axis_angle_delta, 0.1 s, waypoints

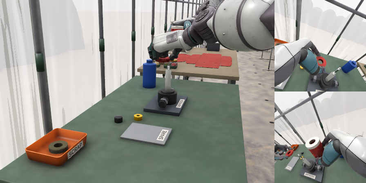R 760 -122 1023, 0 79 -62, 100 0 0, 30, tips 22 24 153, 22 92 155, 8 56 79. L 765 163 995, 26 -72 -64, -94 -34 0, 30, tips 21 -23 153, 22 -91 154, 9 -55 80. Base. Camera 556 1124 1171, 29 -91 -31, -95 -31 1

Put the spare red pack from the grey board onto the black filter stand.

right position: 0.0 0.0 0.2; rotation: 0.87 0.23 -0.43 0.1; gripper: 1.4; thumb: 0.4 4.3 -1.4; index: 0.7 -4.5 -1.6; middle: 0.0 -0.1 0.0
left position: -0.4 -7.1 2.3; rotation: 0.02 -0.01 1.00 0.6; gripper: 1.5; thumb: 0.2 -2.7 -0.6; index: 0.4 2.7 -0.7; middle: 0.0 0.0 0.0
base: 0.0 0.0 0.0
